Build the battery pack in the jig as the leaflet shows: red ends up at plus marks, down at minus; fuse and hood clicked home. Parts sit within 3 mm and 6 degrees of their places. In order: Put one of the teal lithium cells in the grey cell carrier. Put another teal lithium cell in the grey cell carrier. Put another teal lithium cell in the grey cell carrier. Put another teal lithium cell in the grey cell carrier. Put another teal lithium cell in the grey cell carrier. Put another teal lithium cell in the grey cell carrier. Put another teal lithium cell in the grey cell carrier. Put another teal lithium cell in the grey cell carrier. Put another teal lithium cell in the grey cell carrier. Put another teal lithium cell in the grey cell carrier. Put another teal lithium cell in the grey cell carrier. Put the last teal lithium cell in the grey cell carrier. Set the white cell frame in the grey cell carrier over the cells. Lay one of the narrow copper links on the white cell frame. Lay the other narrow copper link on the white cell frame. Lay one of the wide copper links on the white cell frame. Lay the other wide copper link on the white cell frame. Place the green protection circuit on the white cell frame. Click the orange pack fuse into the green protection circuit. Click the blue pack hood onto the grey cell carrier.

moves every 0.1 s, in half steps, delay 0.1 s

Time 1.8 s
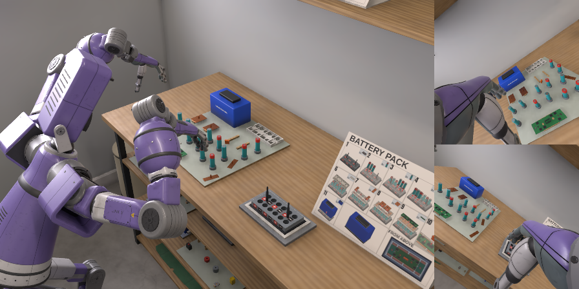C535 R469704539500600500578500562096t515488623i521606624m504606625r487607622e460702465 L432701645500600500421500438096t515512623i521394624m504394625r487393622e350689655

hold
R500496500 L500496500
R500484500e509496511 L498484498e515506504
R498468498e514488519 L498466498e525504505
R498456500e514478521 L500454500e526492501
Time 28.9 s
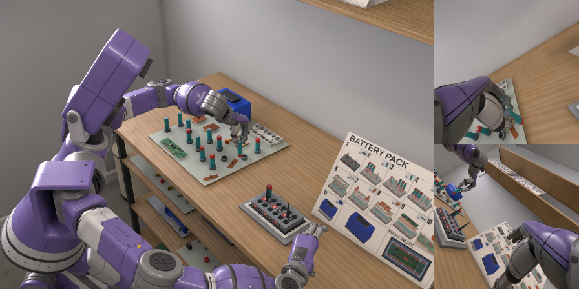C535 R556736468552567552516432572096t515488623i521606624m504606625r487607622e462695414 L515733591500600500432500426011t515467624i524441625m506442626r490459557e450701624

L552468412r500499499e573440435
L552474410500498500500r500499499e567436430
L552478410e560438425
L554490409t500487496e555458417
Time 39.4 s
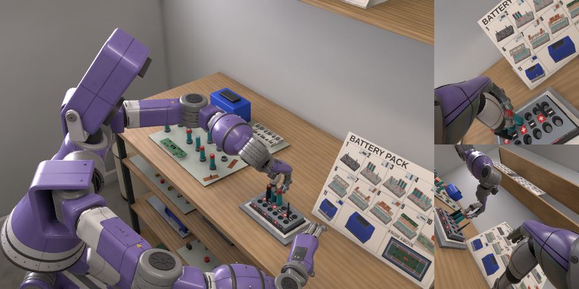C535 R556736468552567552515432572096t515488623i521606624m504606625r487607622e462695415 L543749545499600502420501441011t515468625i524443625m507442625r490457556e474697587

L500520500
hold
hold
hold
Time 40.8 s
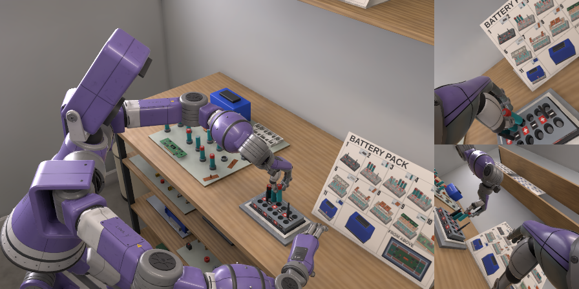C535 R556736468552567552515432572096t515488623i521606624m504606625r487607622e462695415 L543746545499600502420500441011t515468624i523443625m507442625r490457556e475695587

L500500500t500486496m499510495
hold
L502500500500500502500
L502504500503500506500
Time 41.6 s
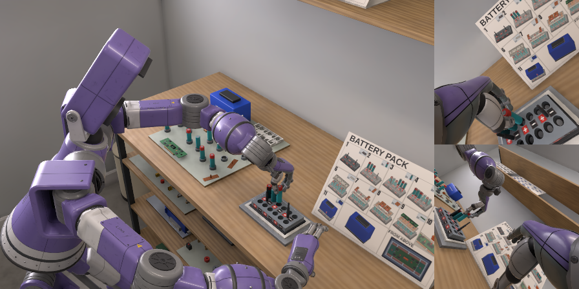C535 R556736468552567552516432572096t515488623i521606624m504606625r487607622e462695415 L543748545494600505420499441011t515468624i523443625m507442625r490457556e475696585

L502516500500500500500
L500520500
L500518500
L500518500i500502500
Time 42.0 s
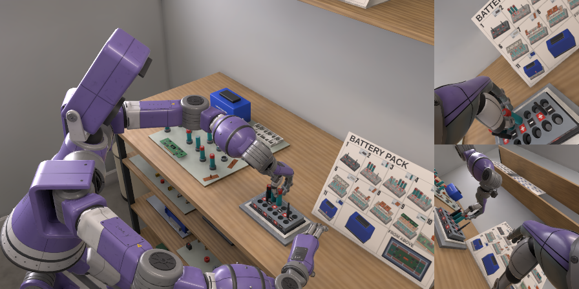C535 R556736468552567552515432572096t515488623i521606624m504606625r487607622e462695415 L543752545494600505420498441011t515468624i523443625m507442625r490457556e475697584

L500516500
L500512500
hold
hold
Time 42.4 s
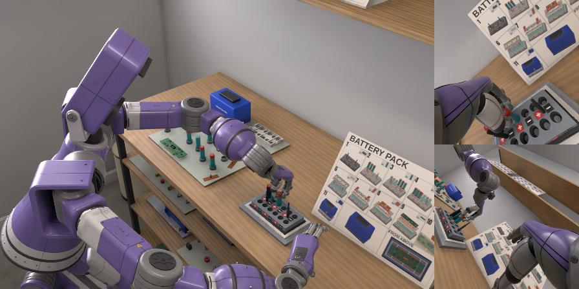C535 R556736468552567552515432572096t515488623i521606624m504606625r487607622e462695415 L543754545494600505420498441011t515468624i524442625m507442625r490457556e475699584

hold
L500502500t500493498i500501499m499505497
Lt500499500i500501500m500501500
L500502500t500501500i500499500m500499500
Lt500502500i500498500m500499500
Lt500502500i500497500m500498500
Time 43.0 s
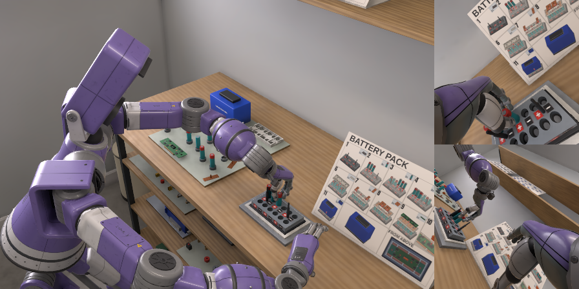C535 R556736468552567552515432572096t515488623i521606624m504606625r487607622e462695415 L543755545494600505420498441014t515470625i524442625m507441626r490457556e475699584

L500498500t500502500i500497500m500497500
L500488500t500507500i500491500m500491500r500502504
L498472502t500505500r500503506
L490454517r500503507
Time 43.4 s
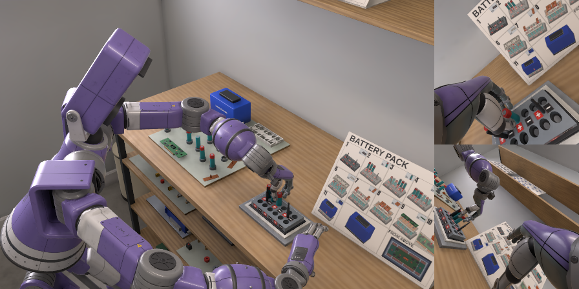C535 R556736468552567552515432572096t515488623i521606624m504606625r487607622e462695415 L543754545494600505420498441022t515473625i524437625m507436626r490457557e475698584

L480444536r500501505
L465446564r500500504e478468575
L453460584498500500500e464474595
L445476599e451484604
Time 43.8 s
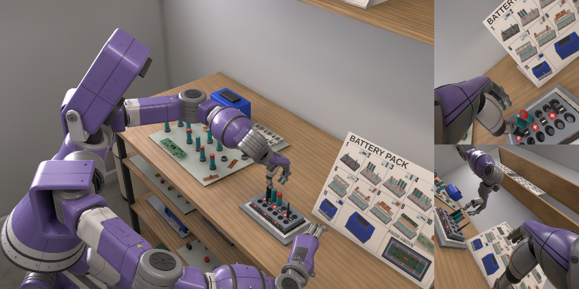C535 R556736468552567552515432572096t515488623i521606624m504606625r487607622e462695415 L538743554495600505420499441030t515476625i524431625m507431626r490460565e471692598

L443484603498500498500e441492603
L443492601e435496598
L443494603e426498593
L443498603498500500500e419500586
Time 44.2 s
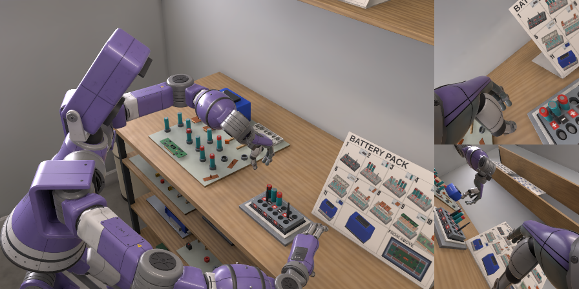C535 R556737468552567552515432572096t515488623i521606624m504606625r487607622e462696414 L526740574497600504419500441030t515476625i524431625m507431626r490460566e457691619

L443500603e410498581
L443504601498500500500e407500571
L443502601e402498563
L443502601498498500500e401498553
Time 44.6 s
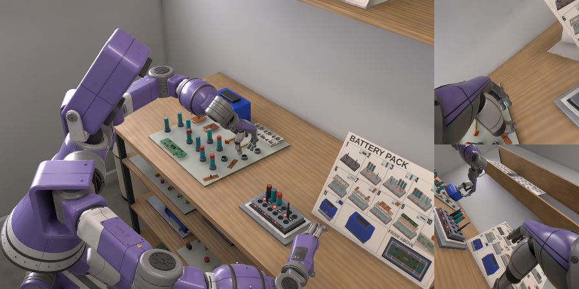C535 R556736468552567552515432572096t515488623i521606624m504606625r487607622e462695415 L514740596497600503419499441030t515476625i524431625m507431626r490460566e437691634

L445502599498498498500e398496546
L443504601
L441504603500500498500
L445504601498500498500
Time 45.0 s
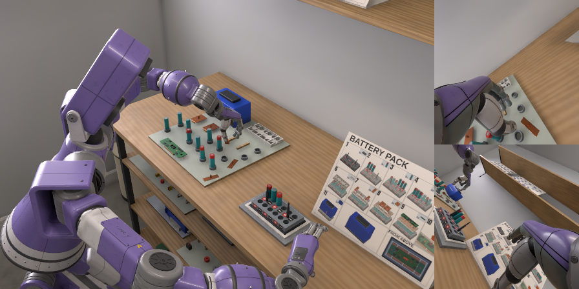C535 R556736468552567552515432572096t515488623i521606624m504606625r487607622e462695414 L502740617499600502420500440030t515476625i524431625m507431626r490460566e416690642

L443506601
L445510601498500498500
L446518597
L451526586
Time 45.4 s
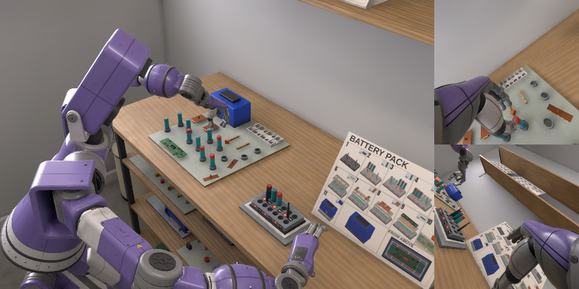C535 R556736468552567552515432572096t515488623i521606624m504606625r487607622e462695414 L491742638500600500420500441030t515476625i524431625m507431626r490460566e396689644

L460532571
L477534543
L492530517
L498520502
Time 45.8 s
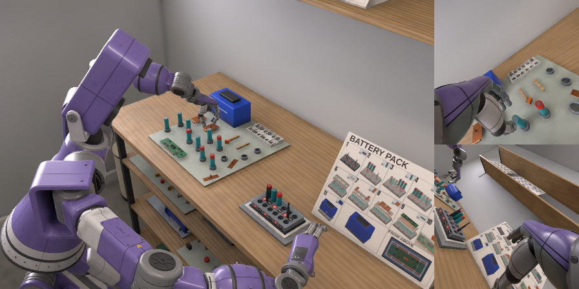C535 R556736468552567552515432572096t515488623i521606624m504606625r487607622e462695414 L484748650500600500420500441030t515476625i524431625m507431626r490460566e389688643

hold
hold
L500500500
L502502500t500496500i500502500m500504500
L502518498t500494500i500505500m500506500
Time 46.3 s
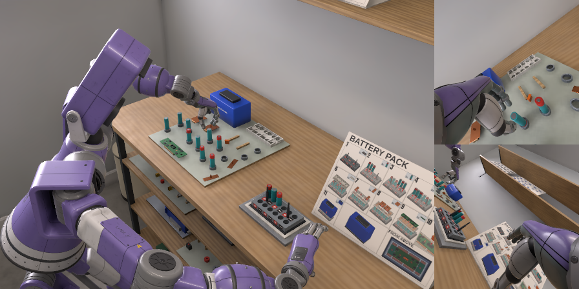C535 R556736468552567552515432572096t515488623i521606624m504606625r487607622e462695414 L484750650500600500420500440030t515476625i524431625m507431626r490460566e390688643

L504534496500500498500t500494500m500506500
L502532496t500494500i500505500m500506500
L502520498t500495500i500505500m500506500
Lt500495500i500505500m500506500
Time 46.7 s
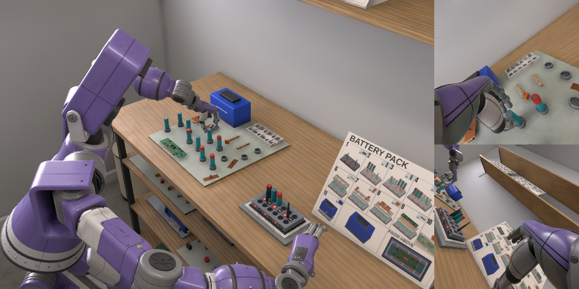C535 R556736468552567552516432572096t515488623i521606624m504606625r487607622e462695414 L484755649501600500420500440015t515469625i524437625m507439626r490460566e391689644

Lt500499499i500505500m500501499
Lt500495499i499501500m500502499
Lt501490497i499502499m500504498r500500499
Lt501486496i499504498m499506498r500500497
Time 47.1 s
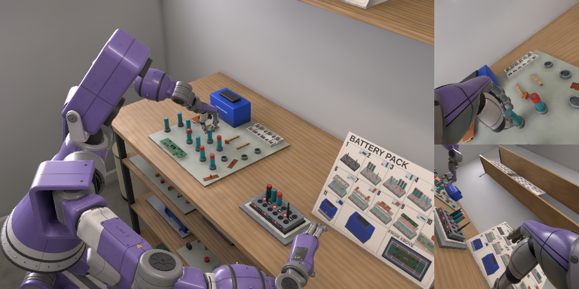C535 R556736468552567552515432572096t515488623i521606624m504606625r487607622e462695414 L484756649501600500420501440012t515468625i524440626m507441626r490460566e391689644

L500498500t501490497i499504498m499505498
L500482500r500500497
L502460498r500500497
L507436487i499505499
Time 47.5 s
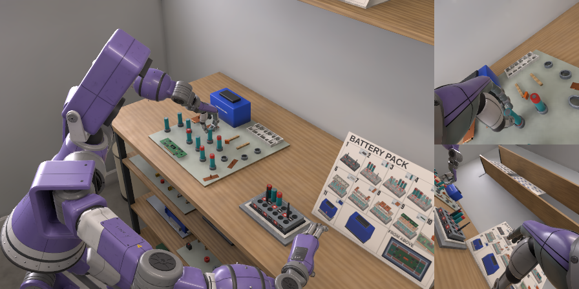C535 R556736468552567552515432572096t515488623i521606624m504606625r487607622e462695414 L484755649501600500420500440011t516466624i524439625m506442626r490460563e391689644

L515422474r500500497
L527422451
L541430431t500491497m500505498r500499497
L547446416t500489497i499506498
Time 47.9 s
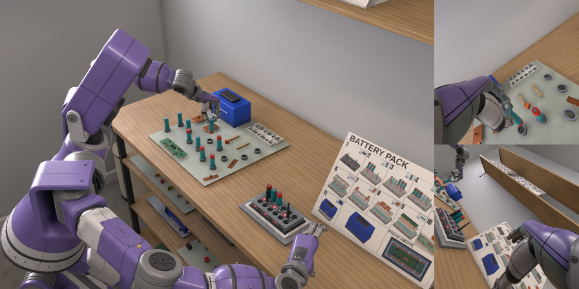C535 R556736468552567552515432572096t515488623i521606624m504606625r487607622e462695414 L487740644501600500420501440011t516466624i524439626m506442626r490460559e392688644

L552454410t500488496m500506497
L554466405t500487496i499507498r500499499e592500496
L554474403e597492487
L555478403r500499499
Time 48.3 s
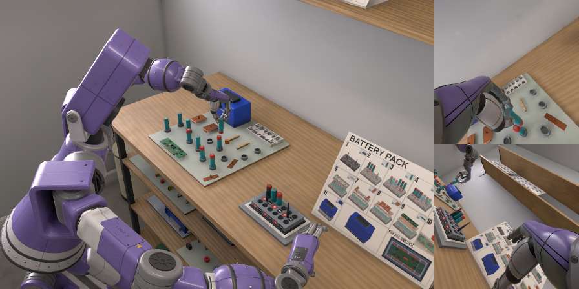C535 R556736468552567552516432572096t515488623i521606624m504606625r487607622e462695414 L498730626501600500420500440010t515466624i524440625m506442625r490458557e409689644

L554482403r500499499
L555484403
L556486405
L555486401
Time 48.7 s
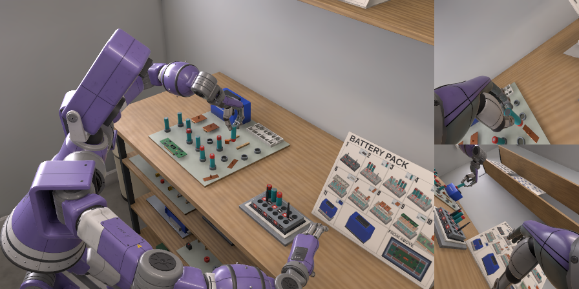C535 R556736468552567552516432572096t515488623i521606624m504606625r487607622e462695414 L509726606501600500420501440010t515466624i524440626m506442625r490457556e429687638

L555486401e592484441
L555484401
L555486401
L554490403
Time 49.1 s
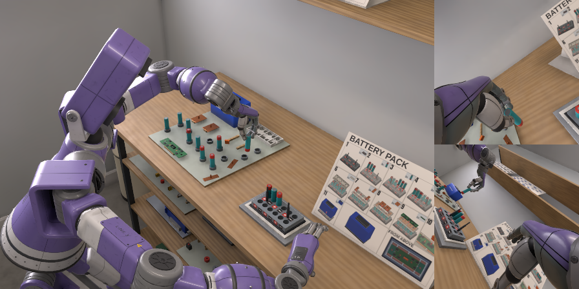C535 R556736468552567552515432572096t515488623i521606624m504606625r487607622e462695415 L521723585501600500420500440010t515466624i524440626m506442625r490457556e449685626

L555492401
L554496403e565488412
L554504403
L555516403
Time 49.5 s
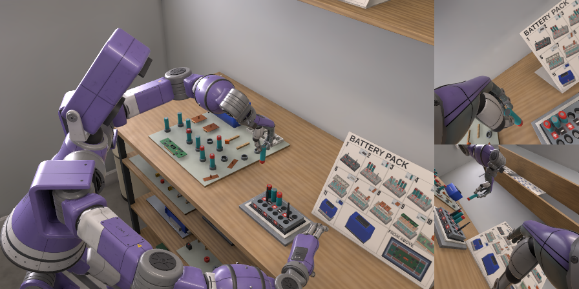C535 R556736468552567552516432572096t515488623i521606624m504606625r487607622e462695415 L532722565500600500420500440010t515466624i524440626m506442625r490457556e465684609

L552534410
L547556418
L539572433
L525582455e514536450
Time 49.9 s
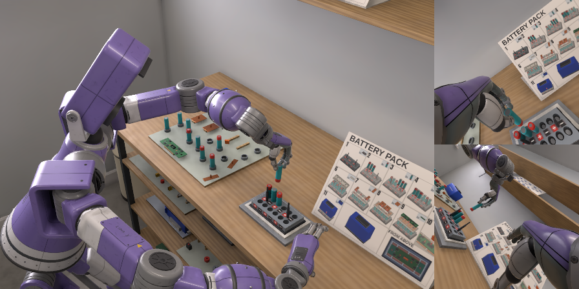C535 R556736468552567552516432572096t515488623i521606624m504606625r487607622e462695415 L543728546500600500420500440010t515466624i524440626m506442625r490457556e474686590

L513580476
L505562493
L500544500
L500520502
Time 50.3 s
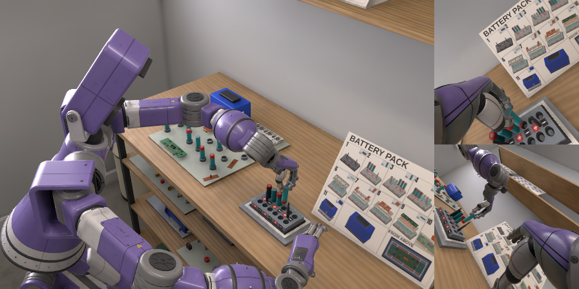C535 R556736468552567552516432572096t515488623i521606624m504606625r487607622e462695415 L547744540500600500420500440010t515466624i524440626m506442625r490457556e476694582

hold
L500500500
hold
hold
L496504500499500494500
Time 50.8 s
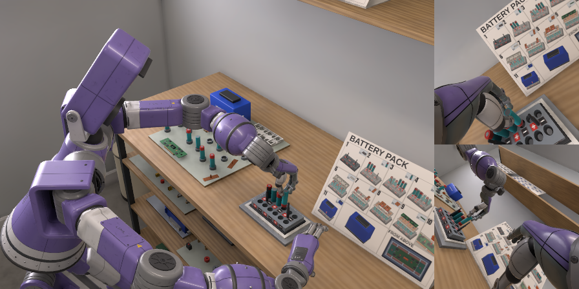C535 R556736468552567552515432572096t515488623i521606624m504606625r487607622e462695415 L547746540501600500420500440010t515466624i524440626m506442625r490457556e476695582

L492508501499500488500
L494514501499500490500
L498516500
L500518500
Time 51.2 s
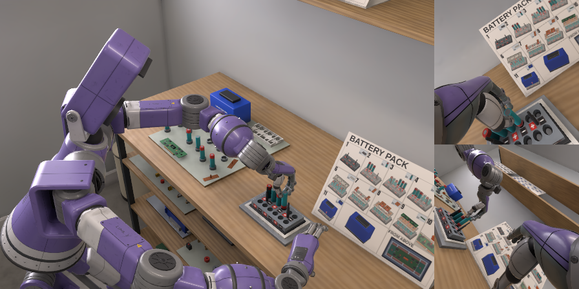C535 R556736468552567552515432572096t515488623i521606624m504606625r487607622e462695415 L546748540507600499420505441010t515466624i524440626m506442625r490457556e475696585

L500518500
L500516500
L500516500
L500510500
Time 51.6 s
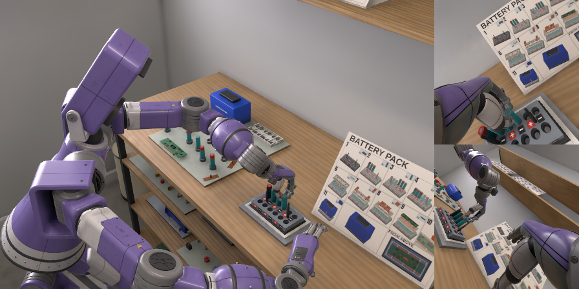C535 R556736468552567552515432572096t515488623i521606624m504606625r487607622e462695415 L546751540506600499420505440010t515466624i524440626m506442625r490457556e475698585

Lt501488496i499507497m500505498
hold
hold
L500502500t500494498i499504499m500503499
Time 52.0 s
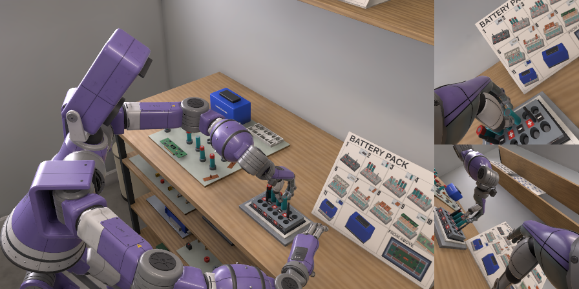C535 R556736468552567552515432572096t515488623i521606624m504606625r487607622e462695415 L546752540506600499420505441010t515466624i524440625m506442625r490457556e475699584

Lt500499500i500500501m499500500
L500502500t500501500i500499500m500499500
Lt500501500i500498500m500498500
Lt500502500i500498500m500498500
L500498500t500502500i500497500m500497500
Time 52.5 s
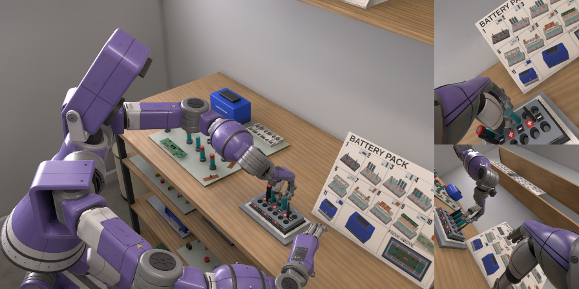C535 R556736468552567552515432572096t515488623i521606624m504606625r487607622e462695415 L546753540506600499420505441014t515468624i524438625m506440626r490457556e475699584

L500488500t500507500i500492500m500491500r500501504
L498474504i500494500r500501505e501480506
L489462523r500501505
L475458547502502500500r500501505
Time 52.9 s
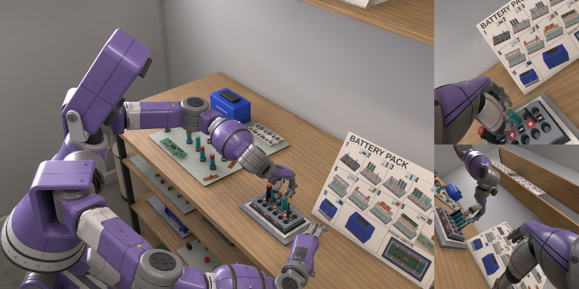C535 R556736468552567552515432572096t515488623i521606624m504606625r487607622e462695415 L545749540507600499420505441028t515475624i524431626m506432626r490458560e475696587

L462466573500506502500i499500500r500501505
L452476590500510502500r500501504
L447484601500512504500e446486609
L447488601500512504500e437484604
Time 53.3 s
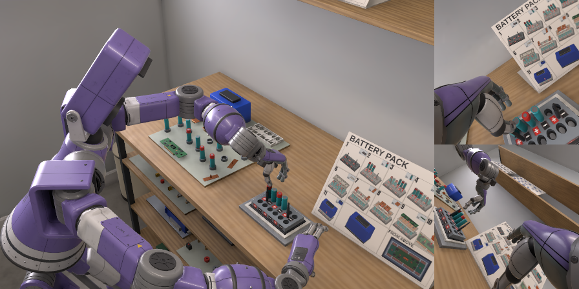C535 R556736468552567552515432572096t515488623i521606624m504606625r487607622e462695415 L537743556506600500417505445030t515475624i523431626m506431626r490460565e466693606

L445492603500512504500e429488599
L445496603500512504500e420494592
L447498599500510504500e415496582
L447500601500510502500e406494577
